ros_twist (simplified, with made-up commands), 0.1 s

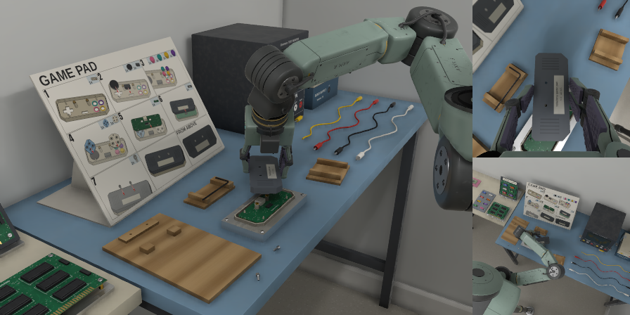R 610 -53 78, 29 -41 -87, -81 -58 0, 59. Base. Camera 152 703 487, 52 -75 -41, -82 -57 0

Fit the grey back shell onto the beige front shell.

twist: {linear: {x: -0.076, y: 0.105, z: -0.017}, angular: {x: -0.05, y: -0.03, z: -1.27}}
gripper: {position: 0.054}
cmd_vel: {linear: {x: 0.000, y: 0.000}, angular: {z: 0.00}}
